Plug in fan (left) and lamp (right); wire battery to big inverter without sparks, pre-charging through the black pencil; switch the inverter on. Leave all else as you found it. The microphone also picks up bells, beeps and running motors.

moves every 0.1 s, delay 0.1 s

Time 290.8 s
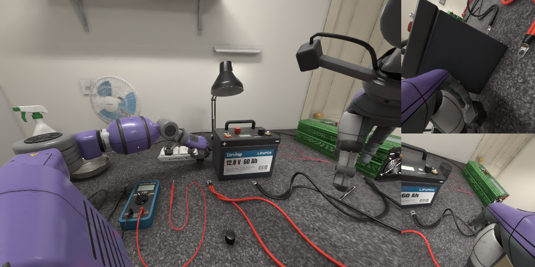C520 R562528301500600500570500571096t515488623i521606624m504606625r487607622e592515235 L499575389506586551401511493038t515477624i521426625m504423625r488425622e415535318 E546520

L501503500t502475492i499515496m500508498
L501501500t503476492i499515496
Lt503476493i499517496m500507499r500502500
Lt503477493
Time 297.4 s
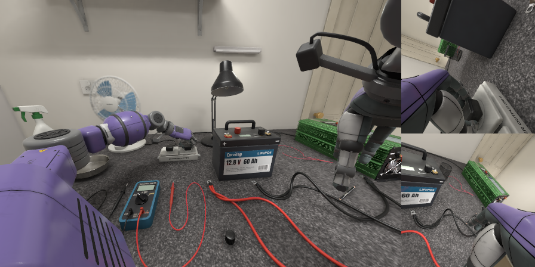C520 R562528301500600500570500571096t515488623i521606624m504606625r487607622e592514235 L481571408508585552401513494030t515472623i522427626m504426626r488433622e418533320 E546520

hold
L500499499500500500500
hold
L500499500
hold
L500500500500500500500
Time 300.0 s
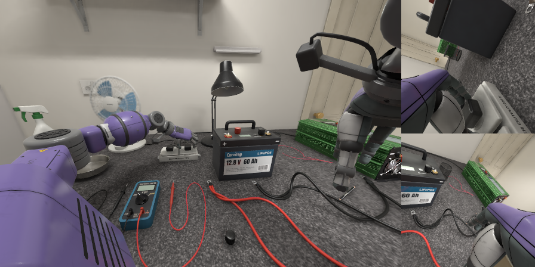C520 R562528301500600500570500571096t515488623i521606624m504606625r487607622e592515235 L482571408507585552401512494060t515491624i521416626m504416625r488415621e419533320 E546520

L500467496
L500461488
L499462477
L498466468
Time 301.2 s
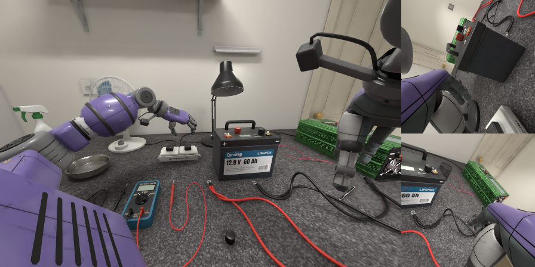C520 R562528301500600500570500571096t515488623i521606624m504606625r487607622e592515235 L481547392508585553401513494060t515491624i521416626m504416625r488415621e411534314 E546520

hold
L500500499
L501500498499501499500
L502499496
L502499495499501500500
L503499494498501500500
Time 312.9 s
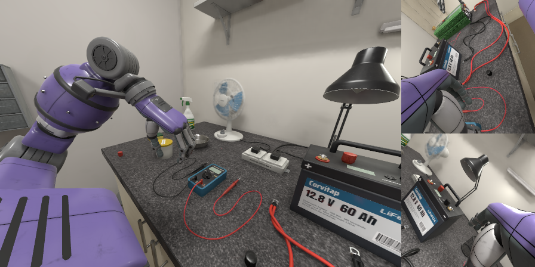C520 R607523248526593527524467591096t515488623i521606624m504606625r487607622e601528151 L483536322498598517404493526040t515481625i521426625m504425625r488425621e409536312 E546520

hold
E497501
E480504
E450510
E415516
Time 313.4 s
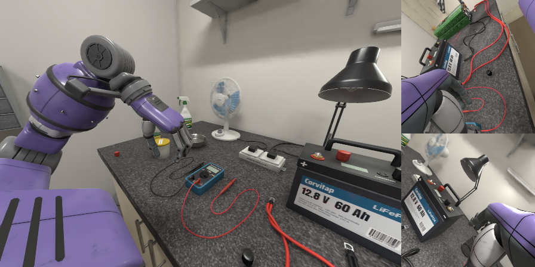C521 R606523252525593528520467592096t515488623i521606624m504606625r487607622e604528155 L479536321497598517403493522040t515481625i521426625m504425625r488425621e406536308 E543521

E387521
E374523
E378523
E398519
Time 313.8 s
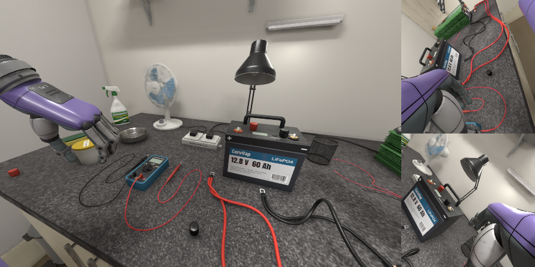C526 R584521296510593536477467591096t515488623i521606624m504606625r487607622e626526208 L440534301490598514403493476040t515481625i521426625m504425625r488425621e380534257 E517525

E433512
hold
hold
hold
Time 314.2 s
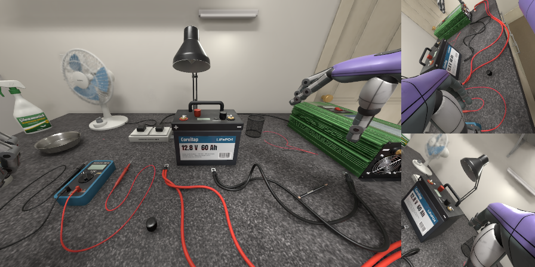C529 R561520316499593538452467581096t515488623i521606624m504606625r487607622e626525244 L422533281486598511414493450040t515481625i521426625m504425625r488425621e377533221 E500528

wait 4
Lt500502500i500497501m500503499r500501500
Lt500511501i499487502m500515491r500511496
Lt500522501i496478501m501527474r501526482
Lt500527499i495476498m502524462r502532462
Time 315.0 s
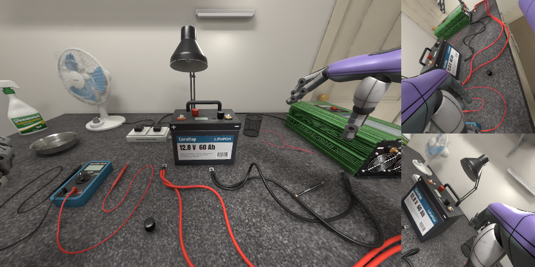C529 R561520317499593538451467581096t515488623i521606624m504606625r487607622e626525245 L421533280486598511414493449043t515484625i521421627m504431622r488428620e377533220 E500529

Lt500520497i496483496m502514466r502522452
Lm501503480r501509469
Lm500503491
Lm500501494r500499495
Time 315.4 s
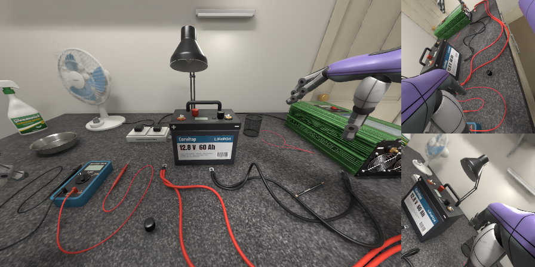C529 R561520317499593538451467581096t515488623i521606624m504606625r487607622e626525245 L421533280486598511414493449069t515511623i516398625m506456580r490461571e377533220 E500529

hold
hold
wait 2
Rt505503501i500503499
Rt534524502i501513494m500508499r500503499
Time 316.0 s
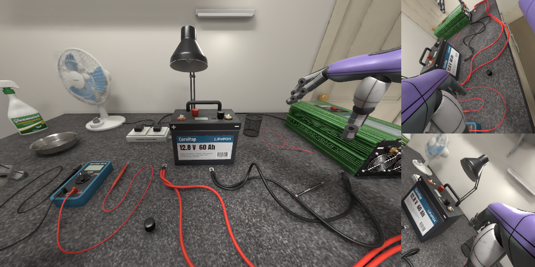C529 R561520317499593538451467581096t515488623i521606624m504606625r487607622e626525245 L421533280486598511414493449069t515512623i516398625m506457575r490460566e377533220 E500529

Rt557554489i503522488m500522495r499512496
Rt552579468i505531477m500535486r497524488
Rt514587454i504525480m500531484r496527484
Rt485565462m501519487r497519487
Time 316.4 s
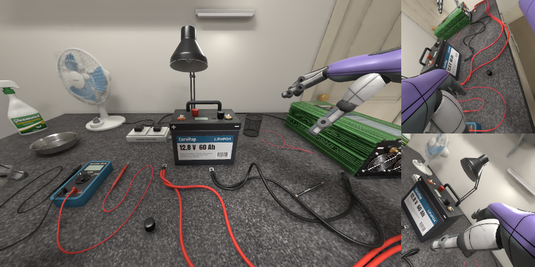C529 R561520317499593538451467581066t579554604i525633609m504636616r485625614e626525245 L421533280486598511414493449069t515512623i516398625m506457575r490460566e377533220 E500529

Ri501506494m501510491r498510492
Rt487509497i501500499m500504496
Rt493498505i502495505m500478514r500492506
Rt493489513i503488510m500420515r503446518
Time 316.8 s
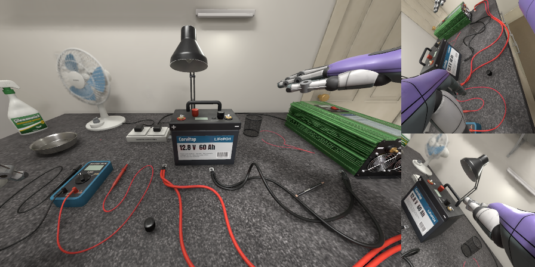C529 R561520317499593538451467581029t559602576i526641600m505650605r483640603e626524245 L421533280486598511414493449069t515512623i516398625m506457575r490460566e377533220 E500529

Rt486483516i502473518m501395476r506405492
Rt478482512i501478514m501423441r506414451
Rt483488506i500485508r503457440
Rt490494502i500493504r501493463
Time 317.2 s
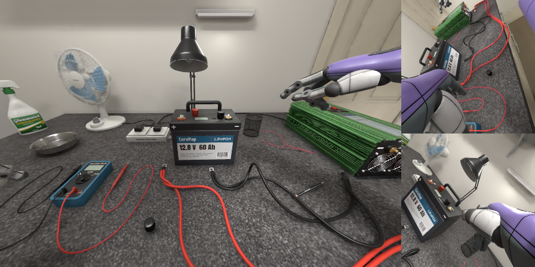C529 R561520317499593538451467581000t543585593i529617618m505542589r489545596e626525245 L421533280486598511414493449069t515512623i516398625m506457575r490460566e377533220 E500529

Rt496498500m500501494
Rt500498501r500500497
Rt500498500
Rr500500499
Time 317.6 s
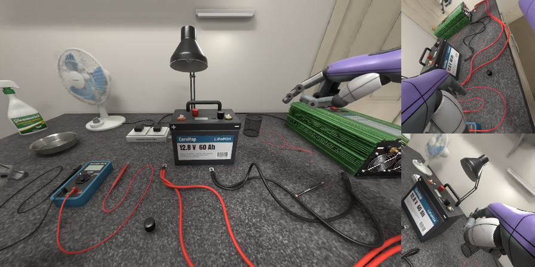C529 R561520317499593538451467581000t532580594i529610621m505540564r490537559e626525245 L421533280486598511414493449070t515512623i516398625m506457575r490460566e377533220 E500529

hold
hold
hold
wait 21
L503503501501502497500t500492502i499503501
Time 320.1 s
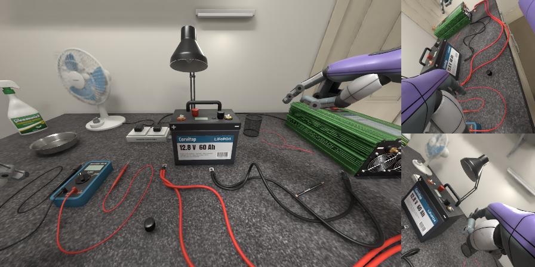C529 R561520317499593538451467581000t533578594i529610622m505541564r490537559e626525245 L421533280486598511414493449070t515512623i516397625m506457575r490460566e377533220 E500529

L506505503503504493500t500486502i499509501
L509508505504506489500t500485499i500512500
L512511506505507486500t500489496i500510497
L513512507505508484500t500491490i500509490
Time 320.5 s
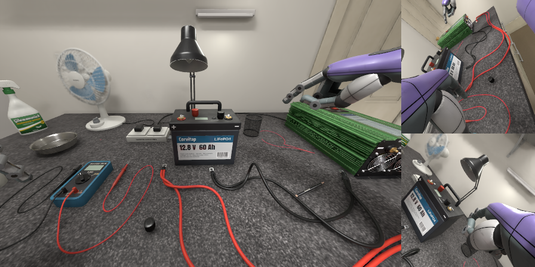C529 R561520317499593538451467581000t533578594i529610622m505541564r490537559e626525245 L425535282499599516411506455049t515497624i515409626m506457575r490460566e377536218 E500529

L513512507505508484500t501489484i501511483
L513512507505508484500t501490487i501510486
L513512506506508485500t501489491i501510492
L514513507506508485500t501490497i501510498
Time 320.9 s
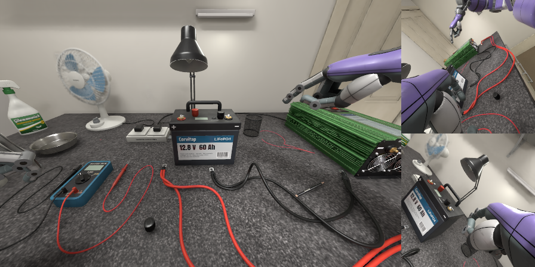C529 R561520317499593538451467581000t533578594i529610622m505541564r490537559e626525245 L431540285523595522410530467029t516484608i516423609m506457575r490460566e378544214 E500529

L514513507505508485500t501494499i501505500
L514513507505509484500t500498500i501505500
L513513507506508484500
L513513507506508485500i500503500e502507499
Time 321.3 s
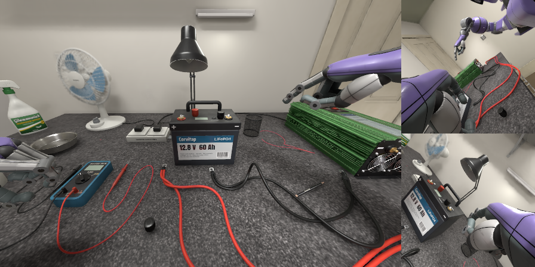C529 R561520317499593538451467581000t533578594i529610622m505541564r490537559e626524245 L438545288546585525416551481017t517476607i517431608m506457575r490460566e379550212 E500529

L513513507505508485500t500497500
L513513508505508485500
L513514508506508485500t500499499i500503499m500500499e503513510
L512512507505507486500t500495498i501507497m500500497r500500497e505519512
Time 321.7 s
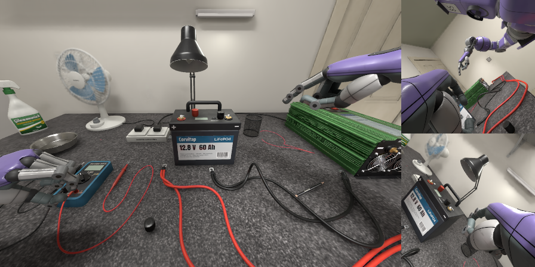C529 R561520317499593538451467581000t533578594i529610622m505541564r490537559e626525245 L445551292567570525429570496014t517474607i517433608m506457574r490460566e380552213 E500529

L512511506504506487500t500500499i500501500m500499500r500500499e506521513
L510509505503505490500t501499501i500497501m500500501r500500501e507521512
L508507504503504493500
Lr500500501
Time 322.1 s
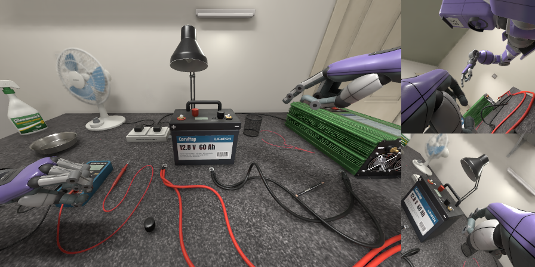C529 R561520317499593538451467581000t533578594i529610622m505541564r490537559e626525245 L450554294580556523442581506012t517472606i518434608m506457574r490460566e382561218 E500529

hold
L500500500500500500500
hold
hold
L506502504500499504500e501502505
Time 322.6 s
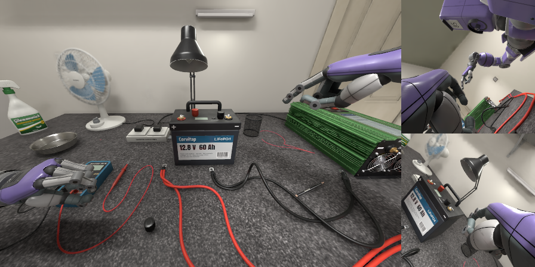C529 R561520317499593538451467581000t533578594i529610622m505541564r490537559e626524245 L450555295581554523443582508012t518472607i518433608m506457574r490460566e383563219 E500529

L514503508499498508500e500500511
L522504513499497513500e499495519
L526506517499496516500e499492525
L529506519500496518500e499489530
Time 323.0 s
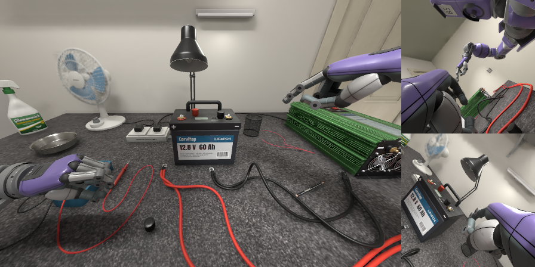C529 R561520317499593538451467581000t533578594i529610622m505541564r490537559e626525245 L457557299572565524432573505012t518472607i518433608m506457574r490460566e383562224 E500529

L529507518500496518500e500486532
L530507518500495518500
L530507518499495518500
L530506519499495517500
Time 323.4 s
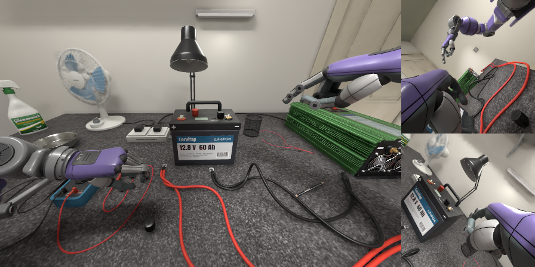C529 R561520317499593538451467581000t533578594i529610622m505541564r490537559e626524245 L468561307551582526415553499012t518472607i518433608m506457574r490460566e383557238 E500529

L530507519500495517500
L530507518500495518500
L530507518500495518500
L531507519500495518500
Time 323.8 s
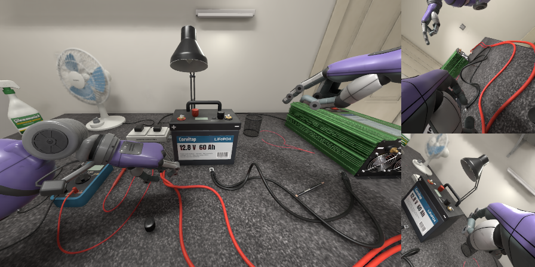C529 R561520317499593538451467581000t533578594i529610622m505541564r490537559e626524245 L480564315526592528405530492012t518472607i518433608m506457574r490460566e391557257 E500529

L531508520500496517500
L534511524500496516500
L536514527500496514500
L535516528500498509500
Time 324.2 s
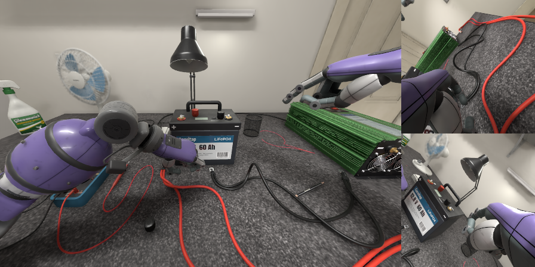C529 R561520317499593538451467581000t533578594i529610622m505541564r490537559e626525245 L493569325501596527401505486012t518472607i518433608m506457574r490460566e407555277 E500529

L530516527
L524514523500500500500
L517510517
L509506510
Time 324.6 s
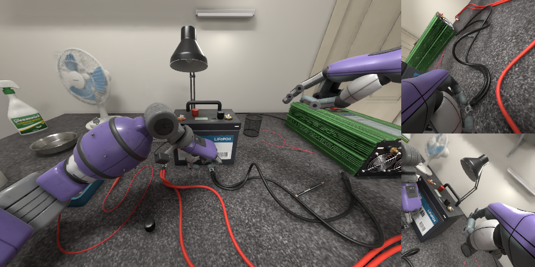C529 R561520317499593538451467581000t533578594i529610622m505541564r490537559e626524245 L504575336496596526401500485012t518472607i518433608m506457574r490460566e422555287 E500529

hold
hold
hold
hold
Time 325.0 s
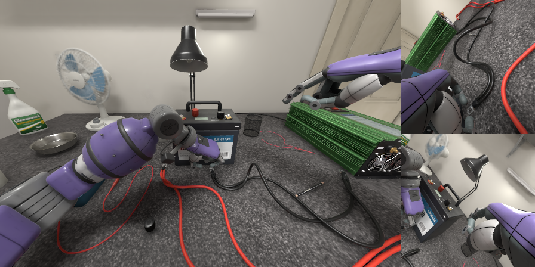C529 R561520317499593538451467581000t533578594i529610622m505541564r490537559e626525245 L505576338496596527401500485012t518472607i518433608m506457574r490460566e424556288 E500529

Le498496501
Le493487501
Le491479502
L500499500e490475502
Le490474501
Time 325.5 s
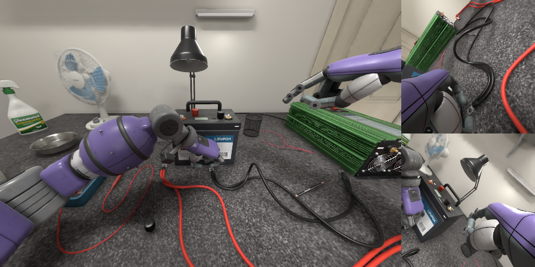C529 R561520317499593538451466581000t533578594i529610622m505541564r490537559e626524245 L505576337496596527401500485012t518472607i518433608m506457574r490460566e422551289 E500529

Le493476501
hold
hold
hold
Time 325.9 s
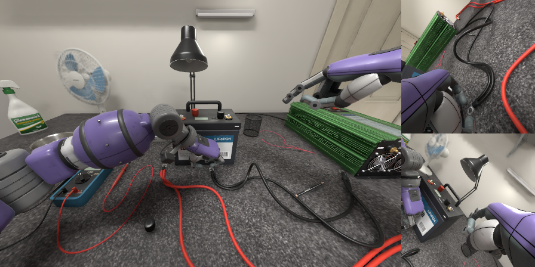C529 R561520317499593538451467581000t533578594i529610622m505541564r490537559e626524245 L505575337496596527401500485012t518472607i518433608m506457574r490460566e419542289 E500529

hold
L504503501
L508506502500502500500
L513510503500503501500
L515513503501503501500
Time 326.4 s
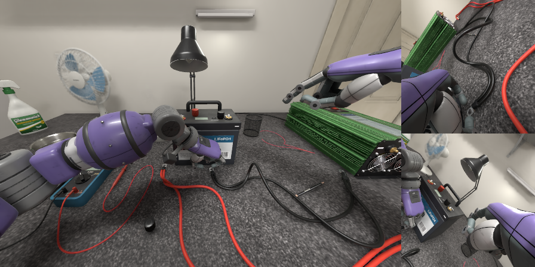C529 R561520317499593538451467581000t533578594i529610622m505541564r490537559e626525245 L507577338497596527401500486012t518472607i518433608m506457574r490460566e420543290 E500529

L511513502
L505510501
L501505500
hold
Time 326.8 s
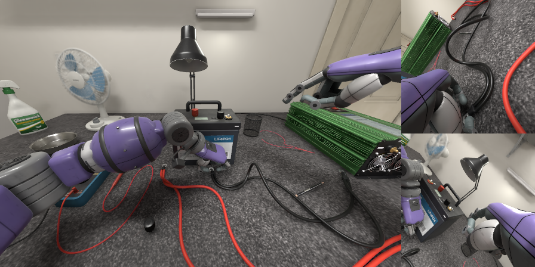C529 R561520317499593538451467581000t533578594i529610622m505541564r490537559e626524245 L511582339496596528401500489012t518472607i518433608m506457574r490460566e424546291 E500529

L500500500
hold
L500500500
L501502500
L501505500499500499500
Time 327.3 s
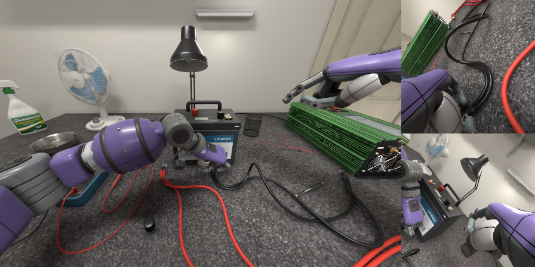C529 R561520317499593538451467581000t533578594i529610622m505541564r490537559e626524245 L511582339496596528401500489012t518472607i518433608m506457574r490460566e424546291 E500529

L500506500e500500500
L500506500
L500505500
L500500500
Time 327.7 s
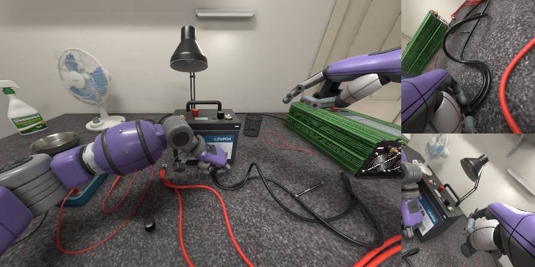C529 R561520317499593538451466581000t533578594i529610622m505541564r490537559e626525245 L512584339498596527401501488012t518472606i518433607m506457574r490460566e424546291 E500529

Li499500501
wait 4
Lt500499500i500501500
Lt500495500i501505500
hold
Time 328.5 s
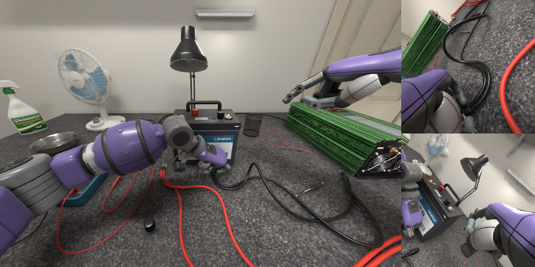C529 R561520317499593538451467581000t533578594i529610622m505541564r490537559e626525245 L512584339497596527401500489012t518472607i517434608m506457574r490460566e424546291 E500529

Li501505500
Li500505500
Lt500499499i500505500
Lt500501499i500505500
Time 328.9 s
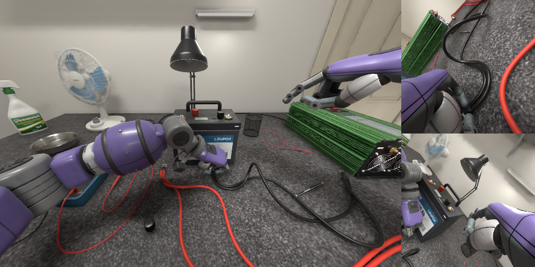C529 R561520317499593538451467581000t533578594i529610622m505541564r490537559e626525245 L512584339497596527401500489004t518468607i518440608m506457574r490460566e424546291 E500529

Lt500495497i501505497m500500499r500500499
L499501500t502484491i503513491m500500497r500500497
Lt503476485i505520484m500500497
Lt503478487i504518487m500500497r500500497
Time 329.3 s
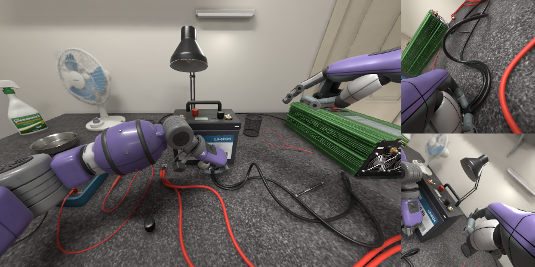C529 R561520317499593538451467581000t533578594i529610622m505541564r490537559e626524245 L512584339497596527401500488001t518466605i519443606m506457572r490459564e424546291 E500529

L500501500t502482490i504517490m500500497r500500497
Lt502486493i503514493m500500497
Lt501488494i502512494m500500497r500500497
Lt501485492i503515492m500500497
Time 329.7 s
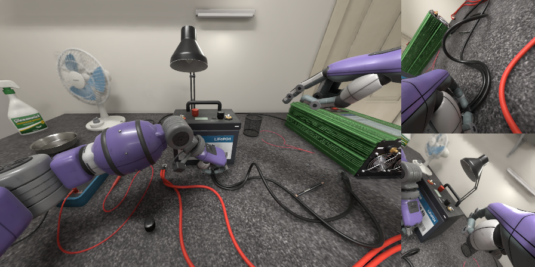C529 R561520317499593538451467581000t533578594i529610622m505541564r490537559e626525245 L512584339497596527401501489000t518465605i519443607m506457569r490459561e424546291 E500529

Lt501482490i502517490m500500497r500499497
Lt502479487i500519487m500500497r500499497
Lt504477485i504522485
Lt504475483i505524483m500499498r500499498
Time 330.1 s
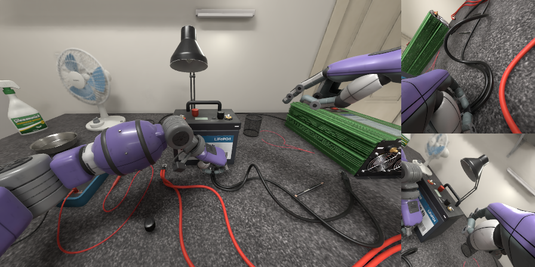C529 R561520317499593538451467581000t533578594i529610622m505541564r490537559e626525245 L512584339497596527401501489000t517465606i519443607m506457564r490459557e424546291 E500529

Li505524482
L500496500t505474482m500499499r500499499
L500487498
L501474495t504476484i505523484m500499499r500499500
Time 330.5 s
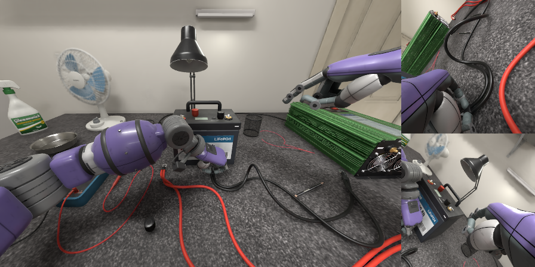C529 R561520317499593538451467581000t533578594i529610622m505541564r490537559e626525245 L512583339497596527401500489000t517465606i519443608m506456563r490458556e424546291 E500529

L501465493t503480487i504519487m500499498r500499499
L502460493t502483491i503516490r500499498
L503460494t502486492i503514491r500499499
L504459494t502483490i503516489m500500501e504475503
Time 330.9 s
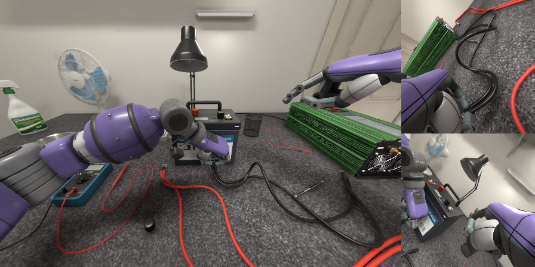C529 R561520317499593538451467581000t533578594i529610622m505541564r490537559e626525245 L512570336497596527401500488001t517465606i519444609m506454561r490456555e424540292 E500529

L504460495t503481488i504519487r500500501
L504460496t503478486i505521484
L505460496t504476484i505523482
L506460496499500500500t504474481i506525479
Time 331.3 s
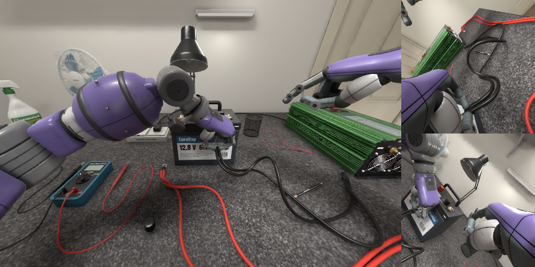C529 R561520317499593538451467581000t533578594i529610622m505541564r490537559e626525245 L514551334497596527401500489000t517464606i518444609m506454562r490456555e428528294 E500529

L506460497t504473481
L509466502495497499500
L512474510490493497500
L514484515486490497500
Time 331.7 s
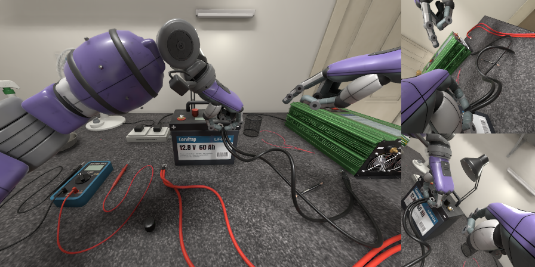C529 R561520317499593538451467581000t533578594i529610622m505541564r490537559e626525245 L517537333497597524401500487000t517464606i518443609m506454562r490456555e433521295 E500529

L513491517485489497500
R493503502 L513494518485489496500
R484509506 L512495519487490496500
R473516511 L510499522489492497500
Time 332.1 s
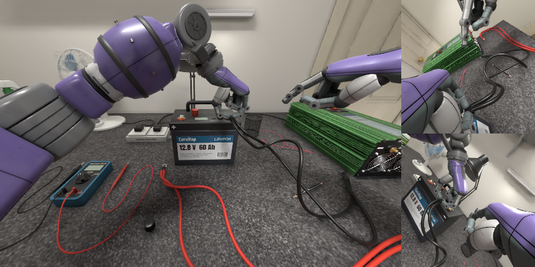C529 R560521317499593538451466581000t533578594i529610622m505541564r490537559e626524246 L522532340500600503404501472000t517464607i518443609m506454562r490456555e444517296 E500529

R466520514 L507503527492494498500
R467518513500499500500 L503506525496496499500
R475514509 L501507519
R485508504 L499505512
